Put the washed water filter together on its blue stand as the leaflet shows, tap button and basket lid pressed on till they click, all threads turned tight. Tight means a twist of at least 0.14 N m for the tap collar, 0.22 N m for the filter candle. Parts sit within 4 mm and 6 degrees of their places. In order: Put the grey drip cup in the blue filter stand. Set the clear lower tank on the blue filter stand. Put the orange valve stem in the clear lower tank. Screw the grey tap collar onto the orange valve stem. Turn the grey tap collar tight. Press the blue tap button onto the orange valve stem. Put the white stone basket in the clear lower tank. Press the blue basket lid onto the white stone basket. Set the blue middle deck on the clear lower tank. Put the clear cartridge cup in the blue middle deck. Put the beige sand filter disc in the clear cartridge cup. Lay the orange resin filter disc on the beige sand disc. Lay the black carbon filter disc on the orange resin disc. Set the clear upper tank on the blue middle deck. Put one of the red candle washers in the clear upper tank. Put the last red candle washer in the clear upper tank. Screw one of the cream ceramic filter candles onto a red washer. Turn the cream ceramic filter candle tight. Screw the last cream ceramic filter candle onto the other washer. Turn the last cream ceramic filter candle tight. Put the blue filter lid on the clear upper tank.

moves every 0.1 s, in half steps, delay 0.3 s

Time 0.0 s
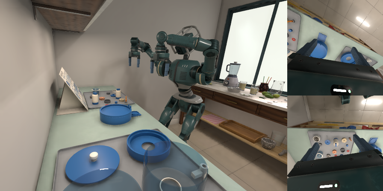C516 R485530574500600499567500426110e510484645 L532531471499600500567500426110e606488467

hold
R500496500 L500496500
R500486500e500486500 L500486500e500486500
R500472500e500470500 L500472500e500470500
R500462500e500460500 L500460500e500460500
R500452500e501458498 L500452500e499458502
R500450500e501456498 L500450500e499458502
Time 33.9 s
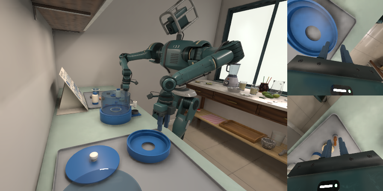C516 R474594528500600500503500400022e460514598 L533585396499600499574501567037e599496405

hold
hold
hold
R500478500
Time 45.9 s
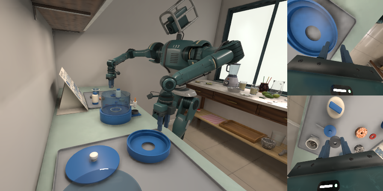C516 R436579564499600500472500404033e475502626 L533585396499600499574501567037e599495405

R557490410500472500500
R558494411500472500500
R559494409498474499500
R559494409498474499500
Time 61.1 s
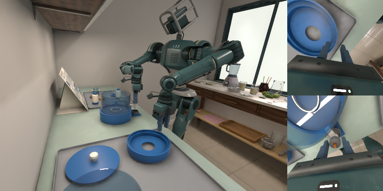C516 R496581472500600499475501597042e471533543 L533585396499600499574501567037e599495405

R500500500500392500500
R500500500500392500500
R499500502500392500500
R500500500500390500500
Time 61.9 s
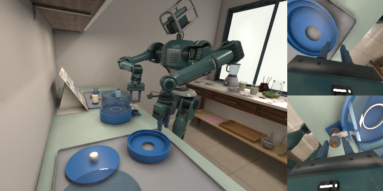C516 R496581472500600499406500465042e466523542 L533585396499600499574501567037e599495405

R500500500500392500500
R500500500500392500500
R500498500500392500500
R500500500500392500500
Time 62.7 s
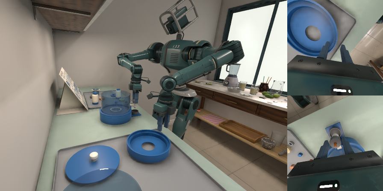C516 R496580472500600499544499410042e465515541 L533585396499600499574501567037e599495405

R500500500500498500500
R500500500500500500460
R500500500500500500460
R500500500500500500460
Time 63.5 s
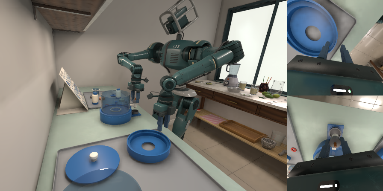C516 R496580472500600499575499433034e465513540 L533585396499600499574501567037e599495405

R500500500501606498500
R500500500501608498500
R500500500500610500500
R500500500500610500500
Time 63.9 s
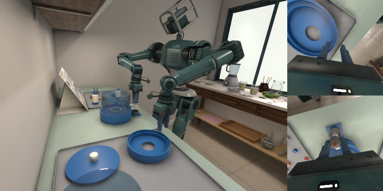C516 R496581472501600499528499404033e465515541 L533585396499600499574501567037e599495405

R500500500500608500500e505522503
R500500500502608501500
R500500500501608498500
R500500500500608500500
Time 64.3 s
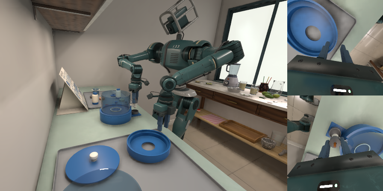C516 R496581472500600499456499410033e465518541 L533585396499600499574501567037e599495405

R500500500500610500500
R502500501501610498500
R502500501501610498500
R502500501501608498500
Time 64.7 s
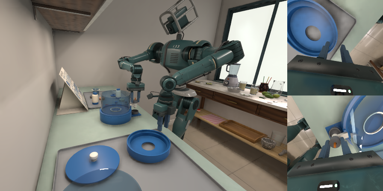C516 R496581472500600499402500482033e467523542 L533585396499600499574501567037e599495405

R501500498500608500500
R501500498500610500500
R500500500501610498500
R500500500501608498500
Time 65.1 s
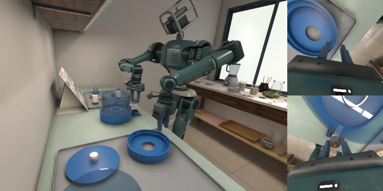C516 R496581472500600499421501561033e468528543 L533585396499600499574501567037e599495405

R500500500500608500500
R500500500500610500500
R500500500500608500500
R500500500500600500500
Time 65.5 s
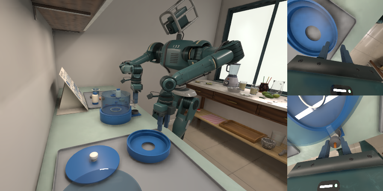C516 R496581472501600499482501598033e470531543 L533585396499600499574501567037e599495405

R500500500500562500500
R500500500500522500500
hold
hold
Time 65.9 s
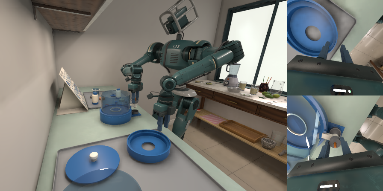C516 R496581472500600499555501584033e473537544 L533585396499600499574501567037e599495405

R500500500500496500510
R500500500500488500509
R500500500500450500500
R500500500500410500500
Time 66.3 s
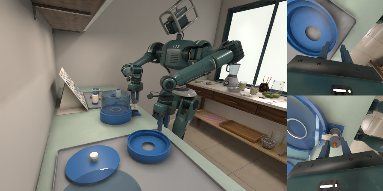C516 R496581472500600499558501581034e473538544 L533585396499600499574501567037e599495405

R500498500500394500500
R502500501500392500500
R500500500500392500500
R500500500500392500500
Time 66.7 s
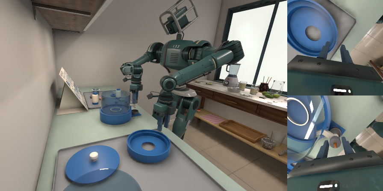C516 R496581472500600499514501599042e472535544 L533585396499600499574501567037e599495405

R500500500500392500500
R500500500498392499500
R497500501498392499500
R499500502500390500500
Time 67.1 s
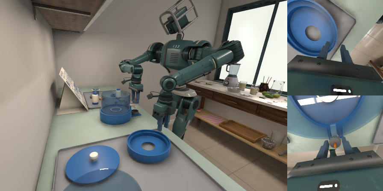C516 R496581472500600500436500577042e469529543 L533585396499600499574501567037e599495405

R500498500500390500500
R501498498500392500500
R501500498500392500500
R500500500500392500500
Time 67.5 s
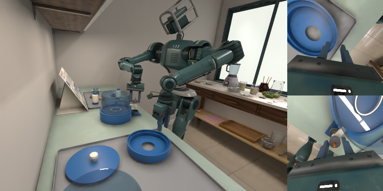C516 R496581473500600499400500504042e467524542 L533585396499600499574501567037e599495405

R500500500498392499500
R499500502500392500500
R500500500500392500500
R501500498500390500500
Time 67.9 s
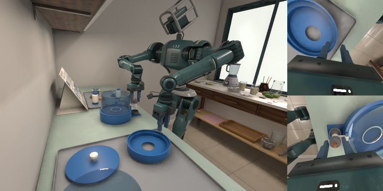C516 R496581472500600499430500429042e466520541 L533585396499600499574501567037e599495405

R500500500500392500500
R500500500500390500500
R499500502500392500500
R500500500500392500500
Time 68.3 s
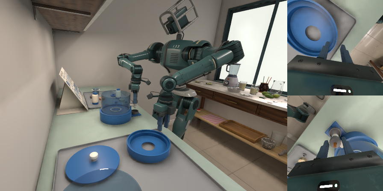C516 R496581472500600499516499401042e465515540 L533585396499600499574501567037e599495405

R500500500500392500500
R500500500500398500500
R500500500500436500500
hold
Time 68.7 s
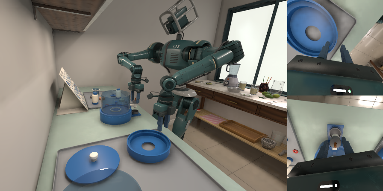C516 R496581472500600499578499437042e465513540 L533585396499600499574501567037e599495405

hold
R500500500500500500460
R500500500500500500460
R500500500500500500460
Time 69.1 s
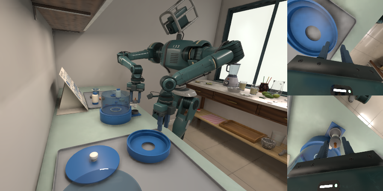C516 R496581472500600499596500472042e464511540 L533585396499600499574501567037e599495405

R500500500500500500466
hold
hold
hold
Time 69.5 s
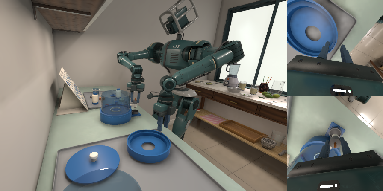C516 R496581472500600499596500472033e464511540 L533585396499600499574501567037e599495405

hold
R500500500500522500500
R500502500500558500500
R500502500500582500500
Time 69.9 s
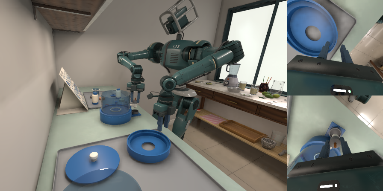C516 R496581472500600499596500472033e464511540 L533585396499600499574501567037e599495405

R500502500500590500500
R500504500501592498500
R500502500501592498500
R500502500500592500500
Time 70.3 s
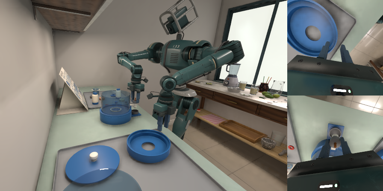C516 R496581472500600499573499431033e465513540 L533585396499600499574501567037e599495405

R499502502500590500500
R499502502500590500500
R500502500500592500500
R500502500500590500500
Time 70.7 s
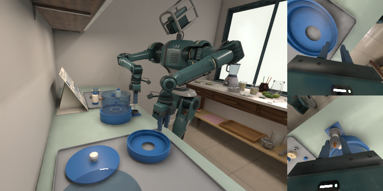C516 R496581472500600499511499401033e465515540 L533585396499600499574501567037e599495405

R500502500500590500500
R500502500500592500500
R500502500500592500500
R500502500501590498500
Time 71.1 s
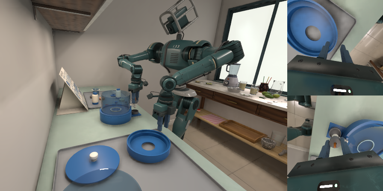C516 R496581472500600499445499417033e465518541 L533585396499600499574501567037e599495405

R500502500501590498500
R500500500500590500500
R500502500500592500500
R500502500501592498500
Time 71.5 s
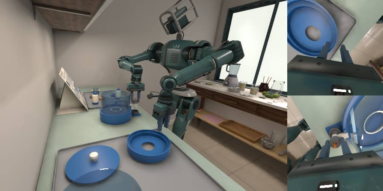C516 R496581472500600499402500480033e466522542 L533585396499600499574501567037e599495405

R502502501501590498500
R502502501500590500500
R502502501500590500500
R503500499501592498500
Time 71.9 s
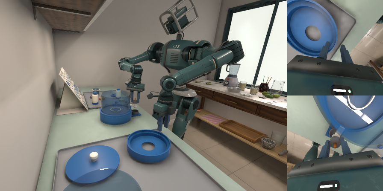C516 R496581472500600499409501541033e467525542 L533585396499600499574501567037e599495405

R501502498501592498500
R500502500500586500500
R500502500500574500500
R500502500500560500500
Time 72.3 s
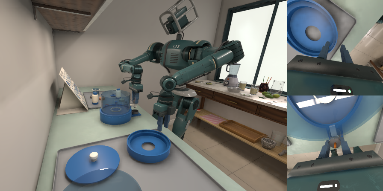C516 R496581472500600499456501590033e468528543 L533585396499600499574501567037e599495405

R500502500500546500500
R500502500500536500500
R500502500500528500500
R500500500500524500500
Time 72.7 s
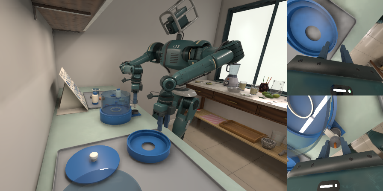C516 R496581472500600499508501600033e470532543 L533585396499600499574501567037e599495405

R500502500500522500500
R500502500500522500500
R500502500500522500500
R500502500500520500500
